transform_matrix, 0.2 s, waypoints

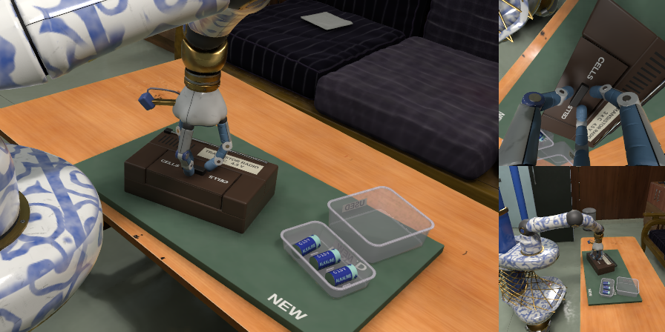R 475 250 544, -2 -3 -100, 80 59 -4, 29, tips 0 -23 147, 20 11 146, -20 11 146. Base. Camera 29 -635 1164, 45 72 -53, 87 -48 10
matrix: -0.595 0.804 -0.025 0.475 0.804 0.594 -0.030 0.250 -0.009 -0.038 -0.999 0.544; gripper: 0.029; thumb: 0.000 -0.023 0.147; index: 0.020 0.011 0.146; middle: -0.020 0.011 0.146
base: 0.000 0.000 0.000

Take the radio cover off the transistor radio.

matrix: -0.596 0.802 -0.036 0.475 0.803 0.595 -0.033 0.249 -0.005 -0.048 -0.999 0.544; gripper: 0.012; thumb: 0.000 -0.012 0.147; index: 0.011 0.006 0.146; middle: -0.010 0.006 0.146
